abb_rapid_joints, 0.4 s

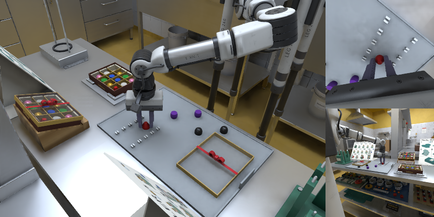R joints -40 100 106 96 81 73 86, 771 -54 26, 0 0 -100, 66 -75 0, 25. Torso joints 616. Camera 1209 397 604, -59 -50 -63, -66 75 1
MoveAbsJ [-39.7,99.9,106.2,95.5,81.3,73.2,85.6], vmax, fine, tool0;
g_MoveTo 25.1;
Set_torso [615.5];

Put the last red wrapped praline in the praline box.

MoveAbsJ [-39.8,103.0,103.1,96.5,78.2,75.9,85.0], vmax, fine, tool0;
g_MoveTo 22.1;
